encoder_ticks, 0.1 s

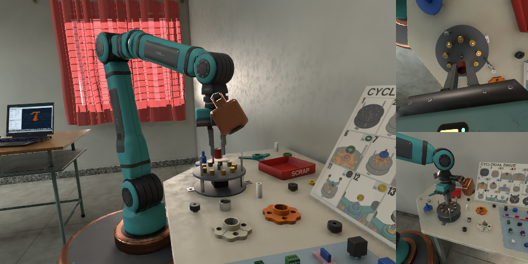R joints 34 -15 124 -1 71 46, 409 -238 109, 0 -1 -100, 99 17 0, 19. Camera 491 -923 282, -19 97 -17, 98 18 -6
2436,1873,3459,2042,2859,2573,19

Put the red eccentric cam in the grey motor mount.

2428,1875,3476,2043,2840,2617,0
